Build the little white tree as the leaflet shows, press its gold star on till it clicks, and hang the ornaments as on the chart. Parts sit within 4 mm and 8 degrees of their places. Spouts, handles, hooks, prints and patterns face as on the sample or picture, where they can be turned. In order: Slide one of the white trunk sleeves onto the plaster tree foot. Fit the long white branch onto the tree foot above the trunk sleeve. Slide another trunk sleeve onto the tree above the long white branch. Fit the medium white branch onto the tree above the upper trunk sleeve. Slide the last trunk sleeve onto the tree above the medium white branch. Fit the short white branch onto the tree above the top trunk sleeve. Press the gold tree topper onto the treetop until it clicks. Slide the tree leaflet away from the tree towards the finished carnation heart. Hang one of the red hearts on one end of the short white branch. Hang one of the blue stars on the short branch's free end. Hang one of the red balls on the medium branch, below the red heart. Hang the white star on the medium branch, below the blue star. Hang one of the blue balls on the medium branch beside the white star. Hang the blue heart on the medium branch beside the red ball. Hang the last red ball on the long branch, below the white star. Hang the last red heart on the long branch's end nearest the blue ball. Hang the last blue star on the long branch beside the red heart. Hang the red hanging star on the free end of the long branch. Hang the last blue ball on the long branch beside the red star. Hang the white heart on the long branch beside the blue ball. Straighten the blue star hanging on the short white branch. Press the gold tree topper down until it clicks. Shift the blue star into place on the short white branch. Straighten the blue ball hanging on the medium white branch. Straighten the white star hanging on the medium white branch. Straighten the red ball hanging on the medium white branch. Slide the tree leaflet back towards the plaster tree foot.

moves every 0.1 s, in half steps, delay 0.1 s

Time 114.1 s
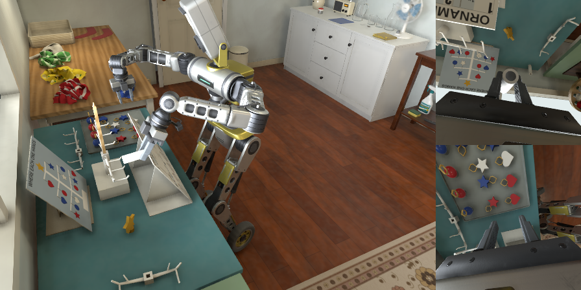C536 R386699618503600509590493543045e400659682 L434671471452585477542500409025e532642485

L424430577552452520500
L424432577555452519500
L426432578558452516500e431468527
L425432580559450512500e431466533
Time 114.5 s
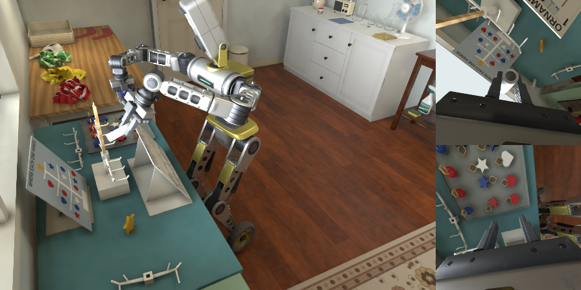C536 R386699618503600509590493543045e400659682 L418656487445584493568539438025e517637488

L425436580562450509500e429468539
L425440580563450507500
L427446576566450503500
L430450573567450500500
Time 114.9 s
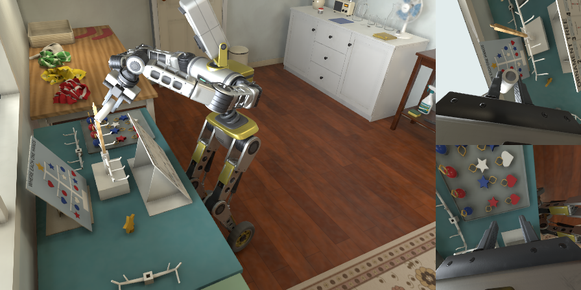C536 R386699618503600509590493543045e400659682 L402642505440580510579560489025e502630497

L435458570568452496500
L438466567567454493500
L443472562568456490500
L447480557569458486500
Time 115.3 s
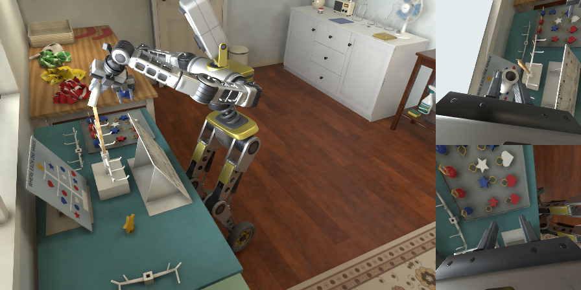C536 R386699618503600509590493543045e400659682 L388634519437573527575548546025e488627508

L453488550566460483500
L462496543562464483500
L474500530546474487500
L485500516530484490500
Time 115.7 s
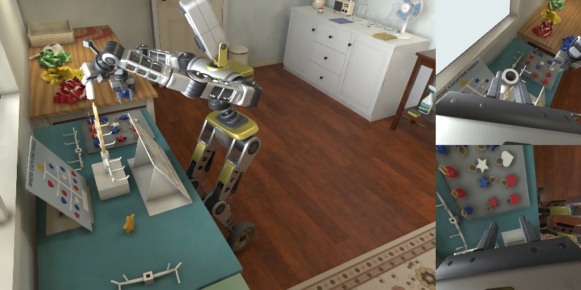C536 R386699618503600509590493543045e400659682 L379632530436564542561509579025e479627519

L492500506514492496500
L498500501504498499500
L501500498
hold
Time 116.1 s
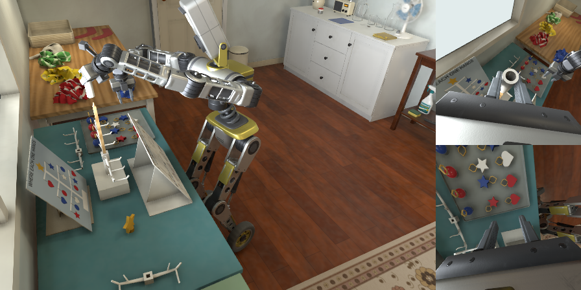C536 R386699618503600509590493543045e400659682 L378632531436562545557499582025e477628521

hold
hold
L500506500
L502512501
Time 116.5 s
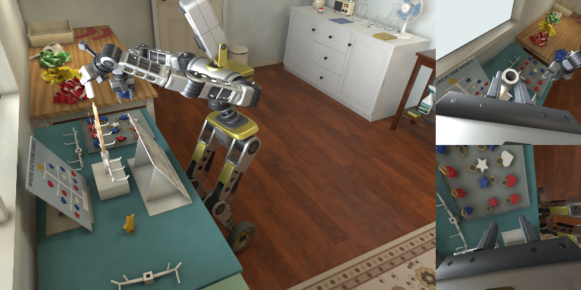C536 R386699618503600509590493543045e400659682 L378632531436562545557500582025e477628521

L502524501
L502534501
L502542501
L500544500
